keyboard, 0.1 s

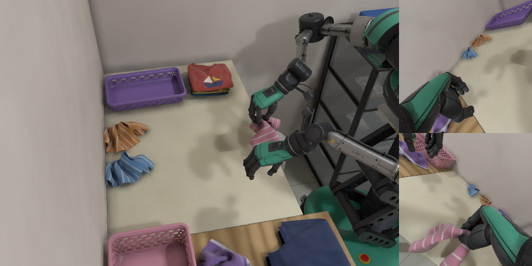R 207 896 979, -13 99 -4, -93 -13 -34, 0, tips 14 34 125, 20 49 125, 3 49 126, -12 47 122, -28 49 110. L 179 846 722, -9 100 2, 98 9 -15, 36, tips 15 -22 124, 21 -72 125, 4 -72 125, -13 -73 122, -28 -75 109. Base. Camera 1772, 0 69 72, 100 0 0

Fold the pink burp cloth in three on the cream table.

R> r3 s1 q1 j1 L> r1 s1 x1
